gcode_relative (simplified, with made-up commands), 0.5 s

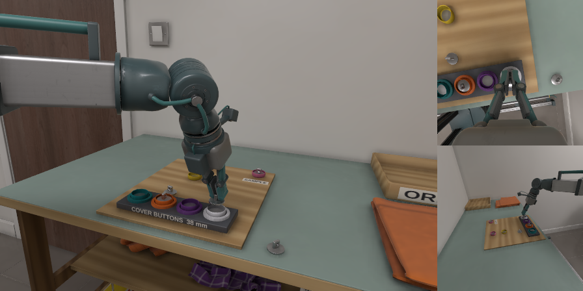R 602 485 75, 6 42 -90, 99 -15 0, 5. Camera 768 -1 320, -31 91 -28, 94 33 3

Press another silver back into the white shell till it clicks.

G91 G1 X-0.3 Y0.9 Z-16.7 A0.0 B0.0 C0.0 S0.0
